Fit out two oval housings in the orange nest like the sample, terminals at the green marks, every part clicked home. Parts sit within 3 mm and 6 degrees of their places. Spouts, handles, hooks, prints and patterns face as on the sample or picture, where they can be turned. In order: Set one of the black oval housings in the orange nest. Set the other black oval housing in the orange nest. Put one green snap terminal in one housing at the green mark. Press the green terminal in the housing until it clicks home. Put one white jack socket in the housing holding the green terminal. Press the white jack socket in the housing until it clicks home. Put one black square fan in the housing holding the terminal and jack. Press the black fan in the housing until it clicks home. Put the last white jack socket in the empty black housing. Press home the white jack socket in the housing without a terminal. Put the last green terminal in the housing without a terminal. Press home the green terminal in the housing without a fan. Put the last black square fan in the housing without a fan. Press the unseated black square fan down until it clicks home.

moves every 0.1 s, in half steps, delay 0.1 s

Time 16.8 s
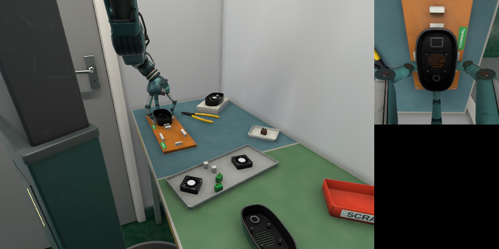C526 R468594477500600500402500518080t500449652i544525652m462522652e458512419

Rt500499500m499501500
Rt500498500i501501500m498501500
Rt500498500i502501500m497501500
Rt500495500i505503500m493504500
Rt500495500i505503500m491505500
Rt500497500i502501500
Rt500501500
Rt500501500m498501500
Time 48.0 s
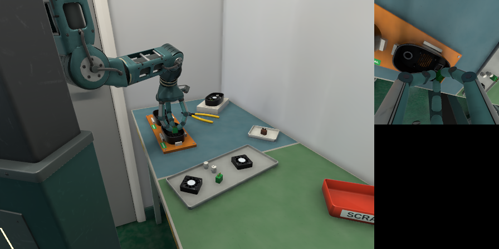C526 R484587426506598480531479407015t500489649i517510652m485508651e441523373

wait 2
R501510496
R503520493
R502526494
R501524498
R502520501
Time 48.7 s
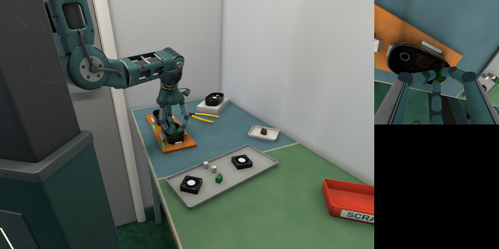C526 R485591425506598480531479407015t500489649i517510652m485508651e441523373

R502514501
R500508500
Rm509495496
R498502499t500497501i494496497m505497497
R500500500t500492503i499500500m499500500
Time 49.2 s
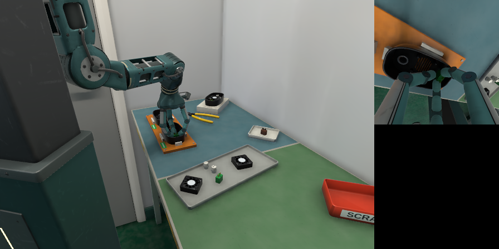C526 R485594425507598480531479407015t500489649i516509651m486508651e442522373

Rt500488504i503502501m495503501
R500496500i504502501m495503501
R498490499i504503501m494503501
R499486497i504502501m495503501
R499482497i502501500m498501501
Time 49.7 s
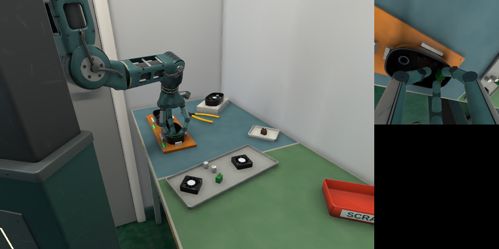C526 R485593425506598480531479407028t500477653i519511652m481511652e442523373

R501482498t500503500i498499500m502499500
R502486494510500502500t500504500i496498500m504498500
R505490487519500505500t500503499i497498499m503498499
R507496481526500510500t500506498i492496497m507496497
R506498483526500510500t500501500i499499500m501499500
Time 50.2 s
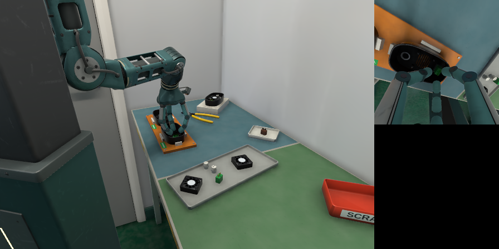C526 R485589424505599487531486406025t500480653i518510652m482511652e439523371

R504500489517502506500t500503499i496498499m504498499
Rt500498501i502501502m499501502
R502500501502500501500
R499500502i502501501
hold
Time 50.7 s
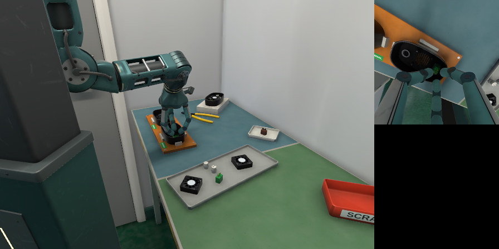C526 R486589422500600500531500405020t500482652i516509652m484509652e437522369

Rt500503500i497498500m503498500
R501500498498498499500t500505500i496497500m505497500
R501502498t500505500i495497500m505497500
R502502501500498500500t500505500i495497500m505497500
R502502501t500505500i495497500m505497500
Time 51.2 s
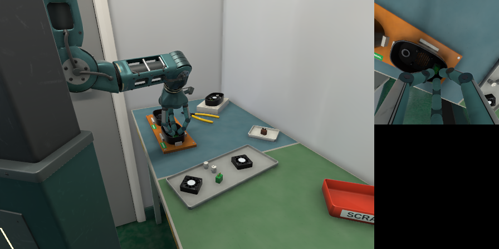C526 R486589422500600499532499405012t500486652i512507653m488507653e437522369

R500502500t500505500i495497500m505497500
Rt500505500i495497499m506497499
R500504500t500505500i495497499m505497499
R500506500t500503499i496497498m505497498
R500506500t500504498i494496497m507496497
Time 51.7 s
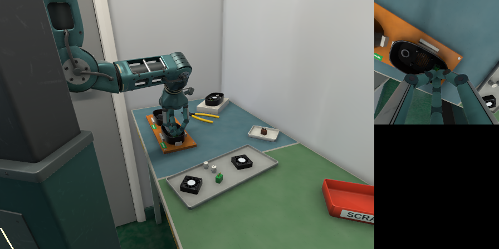C526 R486590422500600500533500405000t500492653i507504653m493504654e437522370

R500508500t500505497m507496496
R500510500i493496497
R501512498
R499516497t500505498i490494495m510494495
R500520496t500505498i489494494m511494494
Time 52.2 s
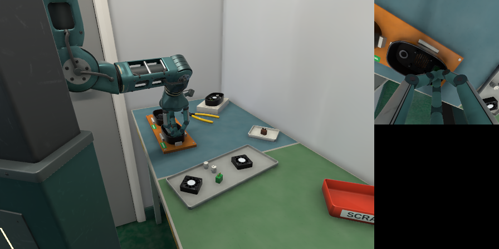C526 R486591422500600500533500405000t500496651i507504653m494503653e438522370

R498526495t500505498i488493493m512493493
R498530495t500506497i487492492m513492492
R498530493t500507497i486492491m514492491
Rt500507497i484491490m515491490
Rt500508496i484491489m516491489
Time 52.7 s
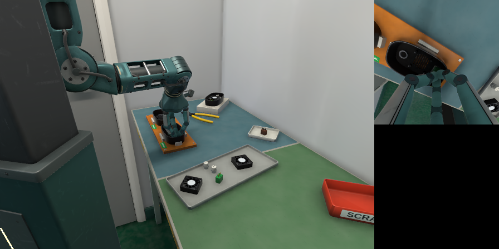C526 R486592422501600501533501405000t500497650i506504653m494503653e438522370

Ri483490488m517490488
R500526496t500509496m517490488
R499514497t500505498i487492491m513493491
R497502501t500498501i495497496m503498497
R497500501t500493503i502501500m497502500
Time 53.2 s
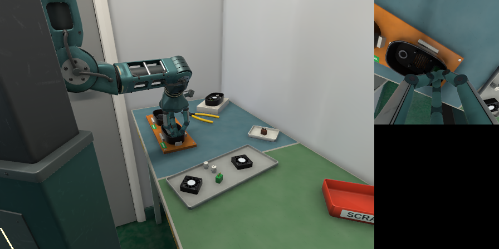C526 R486592422500600501533500405000t500497650i507504653m494504653e438523370

R497500501t500493503i502501500
R498496499t500493503i502501500
R498488499t500494503
R500470500t500497501
R503452497t500498500i502501500m498501500
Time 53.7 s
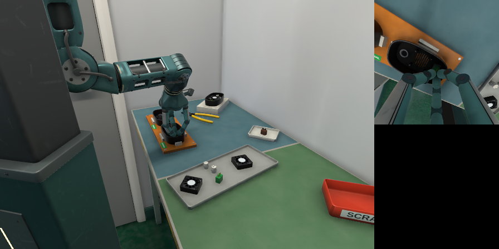C526 R486590422500600500532500405005t500488653i509505652m491505653e437523370

R513434483500504500500t500493500i507504500m493504500
R525428462500508500500t500490500i510506500m490506500
R543450431500516500500
R559480407500524500500
R567498395498528499500
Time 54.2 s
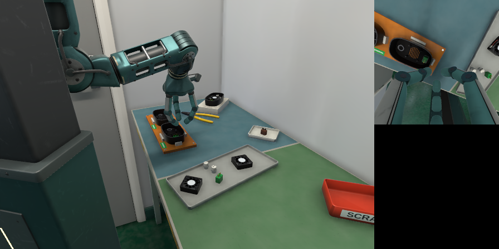C526 R493575411500600500525500403025t500478653i518510652m482510653e436522370

R571506392498530499500
R572514395498530499500
R566524399497528501500
R555534416498520499500
R542540435498514499500
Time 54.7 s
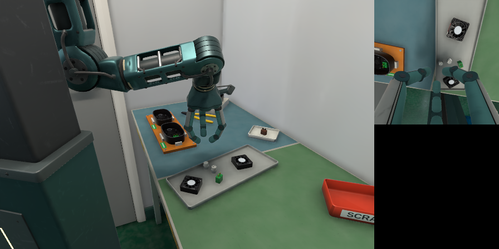C526 R510578385500600500499500400028t500478653i519511652m481511653e443523371

R524540464498508499500
R509534486
R503520499
R500508500
hold
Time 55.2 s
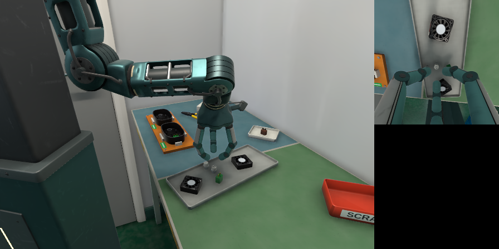C526 R514586378500600500495500400028t500478653i519511652m481511653e449522370

hold
hold
hold
hold
R500516500500490500500
R500530500500482500500
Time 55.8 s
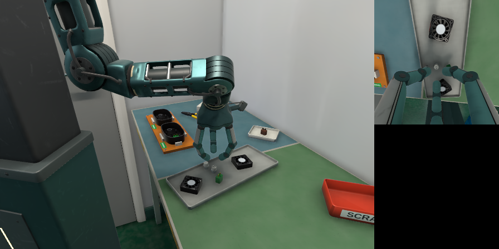C526 R514586378500600500495500400028t500478653i519511652m481511653e448522370

R500540500500484500500
R502540501500492500500
R500532500500496500500
R500522500
R500512500
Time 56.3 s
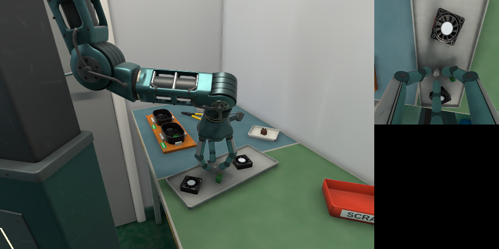C526 R514595378500600500505500400028t500478653i519511652m481511653e452522370

hold
hold
Rt500504500i498499500m503498500
Rt500506500i496497500m505497500
Rt500506500
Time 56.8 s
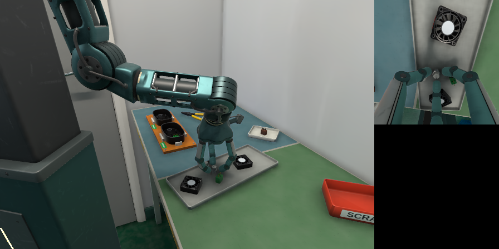C526 R514597378500600500505500400025t500480653i519511653m482510653e452522370

Rt500506500i495497500m505497500
Rt500506500i495497500m505497500
Ri495497500m505497500
Rt500503499i495497499
Rt500504498i496498498m505497497
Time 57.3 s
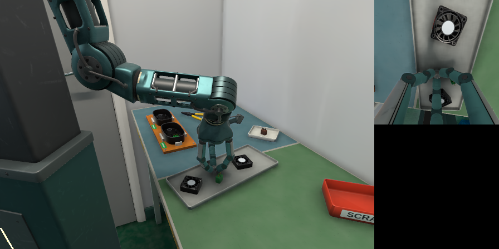C526 R514597378500600500505500400011t500487654i513507653m488507654e452522370

Rt500507496i492496495m509495494
Rt500508496m509494494
Ri491495495
Rm509494494
hold
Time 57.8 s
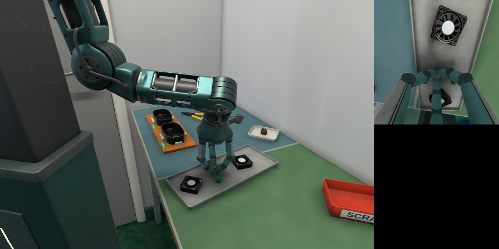C526 R514597378500600500505500400009t500488653i512507652m489506653e452522370

R500496500
R500474500
R496450505500498500500
R486432527500490500500
R469428553500476500500
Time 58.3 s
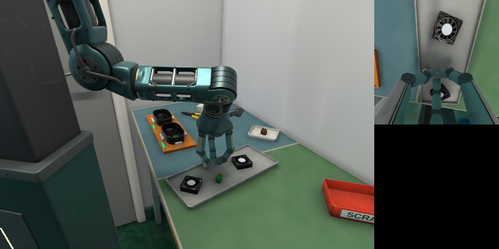C526 R514590379500600500506500400009t500488653i512507652m489506652e451522370

R454444583500460500500
R441470606500444500500
R437488617499434502500
R436496619501428503500
R437500617502424501500
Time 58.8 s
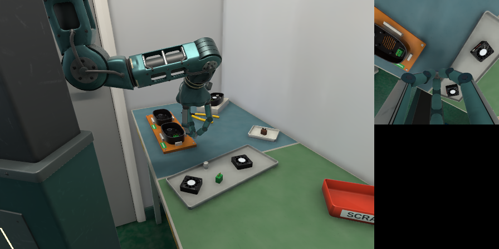C526 R501580403500600499549499413009t500488653i512507652m489506652e445522372

R436502619502424501500
R434504618501428503500
R437506617501436503500
R445514601502450501500
R456520584504464501500
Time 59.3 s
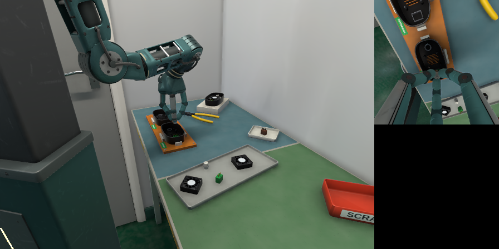C526 R484580433501600499590499457009t500488653i512507652m489506652e450521380

R473528550503480503500
R490530522
R499520504
hold
R500500500501500498500t500508496i491495495m509495496
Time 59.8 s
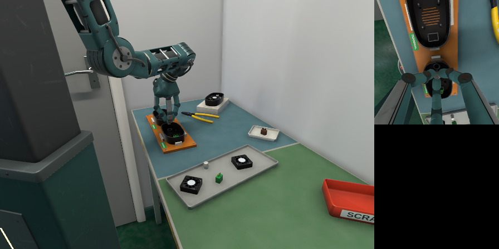C526 R479586442500600500595500469009t500488653i512507652m489506652e453520387

hold
R499500502500500500500
hold
hold
hold
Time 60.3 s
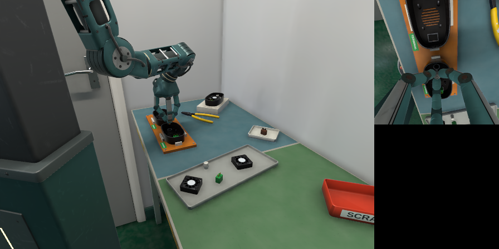C526 R479586442500600500595500469009t500489652i512507652m489506653e453520387

R500510500
R497522501
R497526501500498500500
R499524502
R500520500
R500514500
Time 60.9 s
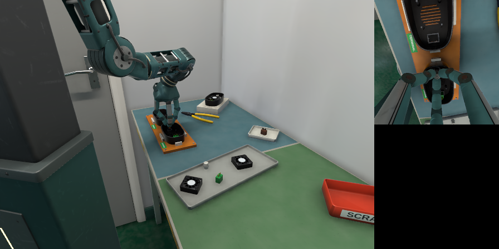C526 R479591442500600500595500469009t500489652i512507652m489506653e454520388

R500508500
Rt500506497i493496496m507496496
Rt500502499i498499499m502498499
R500500500t500499500i501500500m499500500
Rt500499500i501501500m499501500
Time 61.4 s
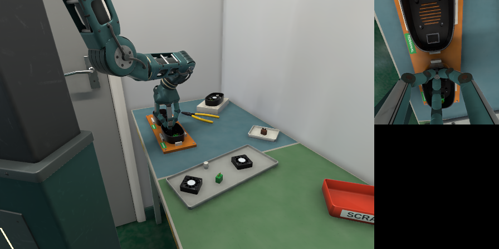C526 R479593442500600500595500469009t500488653i512507652m488507653e454520388

Rt500498500i502501500m498501500
Rt500498500i503502501
Rt500498500i503502501
Rt500498500
Rt500498500i503502501
